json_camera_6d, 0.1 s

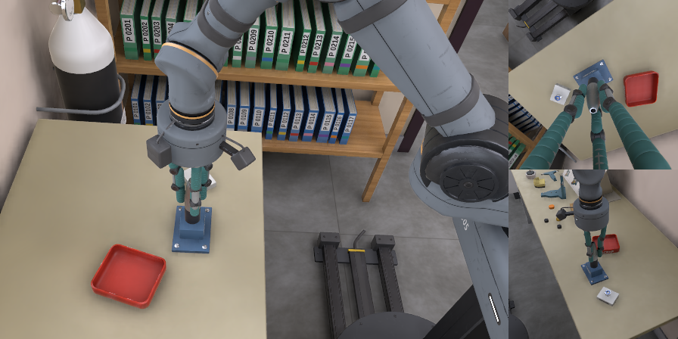R -106 50 848, -9 65 76, 24 75 -61, 27. Camera 781, 10 -65 -76
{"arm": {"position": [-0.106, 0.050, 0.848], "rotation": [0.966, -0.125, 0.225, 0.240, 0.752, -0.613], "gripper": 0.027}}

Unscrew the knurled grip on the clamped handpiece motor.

{"arm": {"position": [-0.108, 0.051, 0.848], "rotation": [0.756, -0.449, 0.476, 0.648, 0.617, -0.447], "gripper": 0.001}}
